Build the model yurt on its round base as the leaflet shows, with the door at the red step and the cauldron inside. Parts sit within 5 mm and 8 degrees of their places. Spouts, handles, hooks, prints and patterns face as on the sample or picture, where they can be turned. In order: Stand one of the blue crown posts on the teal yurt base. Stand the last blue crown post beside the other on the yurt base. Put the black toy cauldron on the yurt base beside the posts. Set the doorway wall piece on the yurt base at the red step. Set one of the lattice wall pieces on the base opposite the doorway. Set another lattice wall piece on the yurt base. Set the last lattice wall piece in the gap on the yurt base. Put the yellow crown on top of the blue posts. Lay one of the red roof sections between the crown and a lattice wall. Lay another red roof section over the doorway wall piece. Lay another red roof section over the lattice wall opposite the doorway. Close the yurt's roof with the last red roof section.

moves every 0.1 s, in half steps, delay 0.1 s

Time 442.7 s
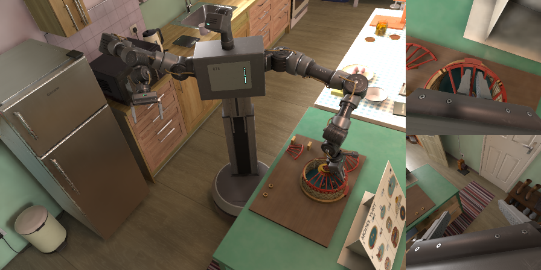C545 R402728511509564424406480472110e358675608 L622828479530593481448500414014e641733529

L494476502
L496484504
L502488504
L508488508
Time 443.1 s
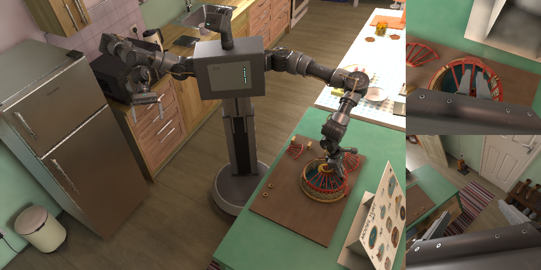C545 R402728511509564424406480472110e358675608 L621823480530593481448500414014e641730529

L521488523500498500500
L534490545500496500500e519470519
L551502566
L561516580500496502500
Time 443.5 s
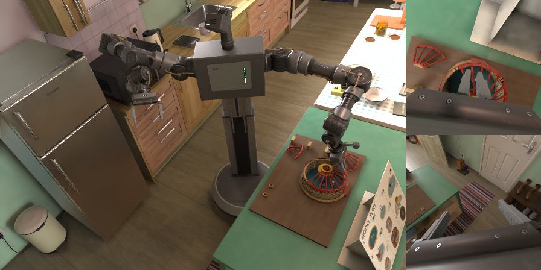C545 R402728511509564424406480472110e358675608 L625820486531593481450499414014e645727533

L566534589500496502500
L566544589500496500500
L564548588500496500500
L563548586500494500500
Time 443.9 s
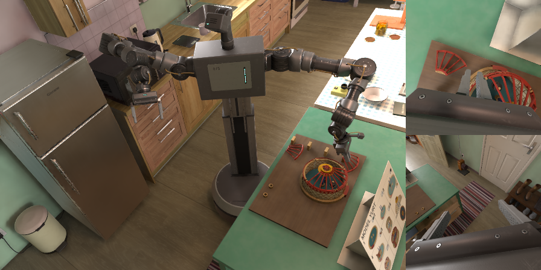C545 R402728511509564424406480472110e358675608 L638826505531593482452499412014e655728550

L559546582
L553542572500496500500
L540532552
L525522531
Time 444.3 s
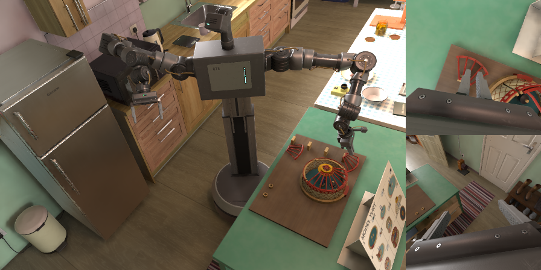C545 R402728511509564424406480472110e358675608 L649834521532593483455499411014e661729566

L515514515
hold
hold
L502506500
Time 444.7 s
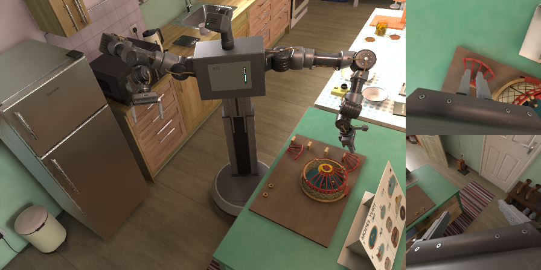C545 R402728511509564424406480472110e358675608 L651835524532593483455499411014e662729570

hold
hold
hold
hold
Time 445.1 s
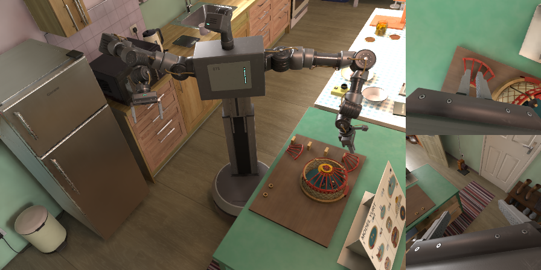C545 R402728511509564424406480472110e358675608 L651836524532593483455499411014e662729570

L504510498
L506518498
L510528498
L514538495502498502500
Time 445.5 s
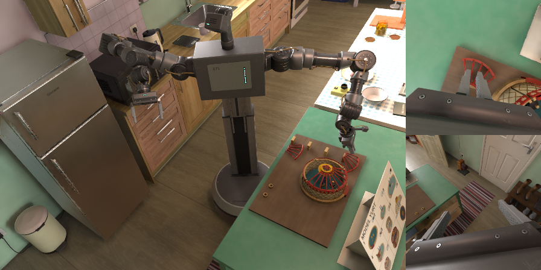C545 R402728511509564424406480472110e358675608 L652837524532593483455499411014e662729570

L516546493
L516550493
L516550493
L514546493
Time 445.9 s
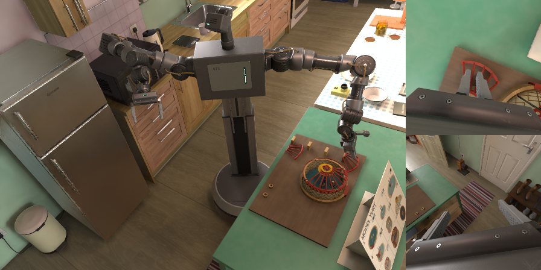C545 R402728511509564424406480472110e358675608 L654846522532593484456500410014e661732565

L512538496
L510530498
L508522498
L506516498
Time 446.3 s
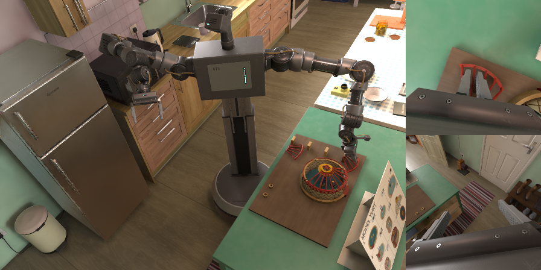C545 R402728511509564424406480472110e358675608 L656852522532593484456500410014e659736561

L504510498
hold
hold
L502504500500500500486
L502502500
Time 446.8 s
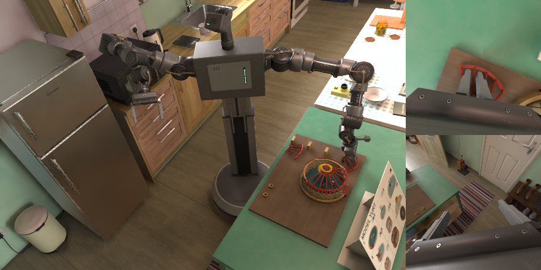C545 R402728511509564424406480472110e358675608 L657853521532593484456500410014e659737560

L502496500
L502486500500502500500
L500468498502506500500
L494448494502510502500
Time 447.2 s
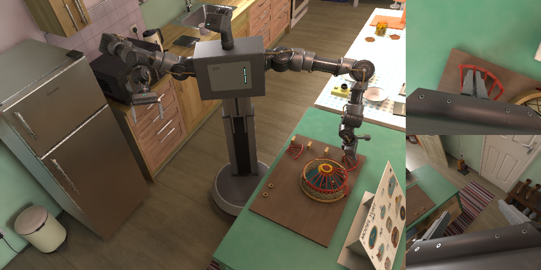C545 R402728511509564424406480472110e358675608 L656850522532593484454500411004e659735562

L486428491500518502500
L480416489500528500500
L475416485500534500500
L471424483500538500500
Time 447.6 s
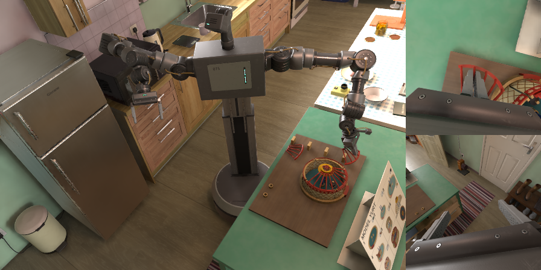C545 R402728511509564424406480472110e358675608 L653834520529594479441500419004e662729571

L469446483500538500500
L469466483500540500500
L469482483502540500500
L469490483502538502500
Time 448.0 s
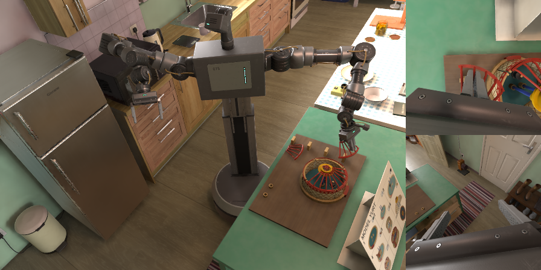C545 R402728511509564424406480472110e358675608 L646823516522593472421500438004e664726578

L469494483500538502500
L469494483500538502500
L467494485500540500500
L467494485500538500500
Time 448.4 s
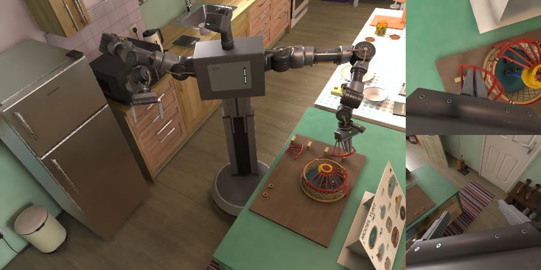C545 R402728511509564424406480472110e358675608 L639820513513594468408500462004e664725579

L467494483500538502500
L469494483500538502500
L469492485500540502500
L467492485500540502500
